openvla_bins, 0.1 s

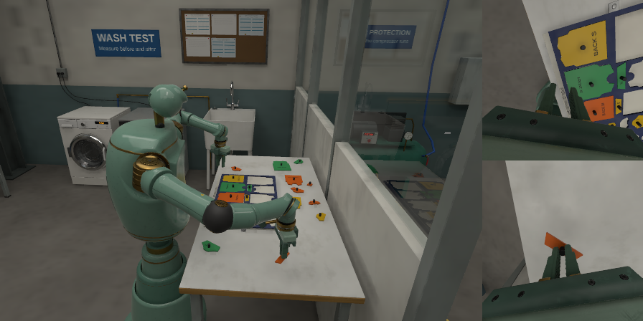R 160 351 1114, -1 92 39, -18 -38 91, 11. L -122 24 1755, -1 92 40, 85 21 -47, 26. Base. Camera 827, 1 -92 -39

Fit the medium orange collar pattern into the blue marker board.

120 123 138 129 95 114 0 128 128 128 128 128 128 61 128 128 128
